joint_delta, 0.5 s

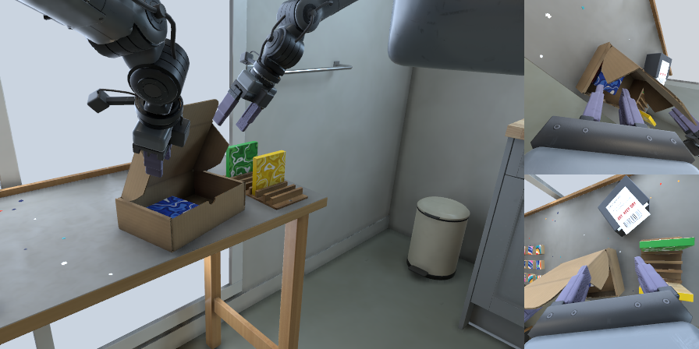R joints 98 50 -121 118 -36 -26 -25, 520 -170 190, 51 26 -82, -6 -94 -33, 80. L joints 85 50 -109 124 -38 -32 -6, 466 110 178, 47 -36 -81, 31 -79 53, 30. Torso joints 646. Base. Camera -47 564 410, 51 -78 -36, -83 -55 3

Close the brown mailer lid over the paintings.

R417284553097490892452500 L412629565368687957637500 T501
